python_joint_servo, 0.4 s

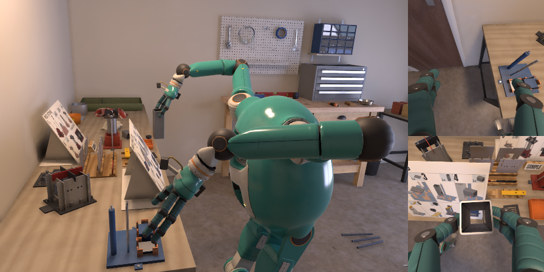R joints 79 133 -67 122 -68 55 -83, 367 -487 1100, 49 3 -87, 6 -100 1, 45, tips 0 -30 145, 12 31 146, -12 31 147. L joints -1 111 13 118 -91 43 -59, 488 389 1059, 64 -11 -76, -17 -99 0, 126, tips 0 75 145, 12 -74 147, -12 -74 147. Torso joints 469. Base. Camera 562 1065 1463, -25 -92 -29, -97 25 4
right.servo_j([1.380, 2.328, -1.166, 2.124, -1.180, 0.964, -1.444])
right.gripper.move(0.045)
right.move_thumb(0.000, -0.030, 0.145)
right.move_index(0.012, 0.031, 0.146)
right.move_middle(-0.012, 0.031, 0.147)
left.servo_j([-0.024, 1.939, 0.234, 2.055, -1.595, 0.754, -1.036])
left.gripper.move(0.126)
left.move_thumb(0.000, 0.075, 0.145)
left.move_index(0.012, -0.074, 0.147)
left.move_middle(-0.012, -0.074, 0.147)
torso.move(0.469)
base.move(0.000, 0.000, 0.000)

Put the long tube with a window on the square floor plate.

right.servo_j([1.397, 2.198, -0.897, 2.298, -1.273, 1.128, -1.023])
right.gripper.move(0.030)
right.move_thumb(0.000, -0.004, 0.135)
right.move_index(0.012, 0.010, 0.140)
right.move_middle(-0.012, 0.009, 0.141)
left.servo_j([-0.016, 1.922, 0.242, 2.057, -1.601, 0.773, -1.039])
